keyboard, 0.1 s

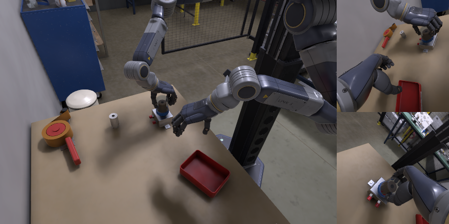R -24 586 703, 0 100 0, 79 0 61, 48, tips 16 16 125, 21 79 125, 3 78 126, -12 71 122, -27 74 109. L 80 505 471, 0 100 0, 98 0 -18, 69, tips 15 -5 125, 21 -89 126, 4 -89 125, -12 -90 122, -27 -88 110. Base. Camera 1471, 0 67 74, 100 -1 0

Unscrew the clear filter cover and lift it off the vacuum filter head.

R> q2 x15
